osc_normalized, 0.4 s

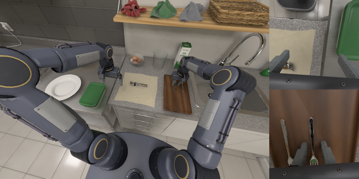R 606 -213 17, 0 0 -100, -4 100 0, 31. L 415 236 156, 0 0 -100, 1 100 0, 110. Base. Head 11 54. Camera 45 15 636, 58 12 -81, 20 -98 0

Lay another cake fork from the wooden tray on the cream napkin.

[0.000, 0.000, 0.000, 0.000, 0.000, 0.000, 1.00, 0.000, 0.000, 0.000, 0.000, 0.000, 0.000, -1.00, 0.000, 0.000, 0.000, 0.000, 0.000]
